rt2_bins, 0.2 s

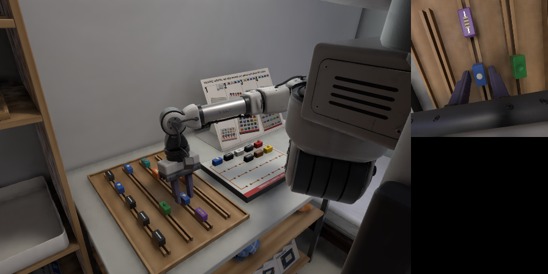R 587 29 38, -20 0 -98, -1 100 0, 32. Base. Camera 96 345 522, 70 -56 -45, -61 -79 2

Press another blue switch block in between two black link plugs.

0 128 128 128 128 128 128 255 128 128 128
